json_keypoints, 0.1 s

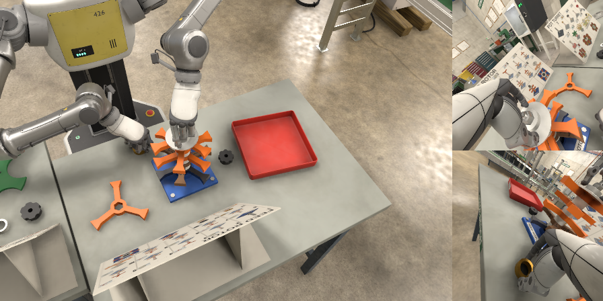R 497 6 16, 0 0 -100, 70 71 0, 22, tips 14 24 134, 17 75 135, 7 49 68, -11 47 60. L 639 99 216, 0 0 -100, -87 50 0, 36, tips 13 -15 134, 16 -87 135, 7 -47 80, -11 -44 72. Base. Camera 1185 -99 997, -47 30 -83, 46 89 6
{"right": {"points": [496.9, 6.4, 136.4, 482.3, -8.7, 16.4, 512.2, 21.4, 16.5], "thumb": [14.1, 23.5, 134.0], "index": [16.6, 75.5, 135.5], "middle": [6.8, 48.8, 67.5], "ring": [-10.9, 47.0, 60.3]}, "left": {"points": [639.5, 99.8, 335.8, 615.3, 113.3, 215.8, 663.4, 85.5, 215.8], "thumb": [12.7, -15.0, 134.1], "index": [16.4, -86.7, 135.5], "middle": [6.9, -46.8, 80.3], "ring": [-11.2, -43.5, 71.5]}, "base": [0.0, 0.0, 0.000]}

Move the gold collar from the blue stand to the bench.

{"right": {"points": [496.7, 7.0, 136.4, 487.7, -2.7, 16.4, 506.9, 16.6, 16.5], "thumb": [15.1, 44.5, 129.0], "index": [19.1, 54.9, 130.1], "middle": [6.9, 48.0, 67.7], "ring": [-10.9, 47.1, 60.3]}, "left": {"points": [639.9, 100.5, 336.0, 615.6, 114.0, 216.0, 663.8, 86.2, 216.0], "thumb": [12.6, -15.1, 134.1], "index": [15.7, -87.5, 135.5], "middle": [6.9, -46.9, 79.6], "ring": [-11.1, -43.5, 71.6]}, "base": [-0.1, 0.1, 0.000]}
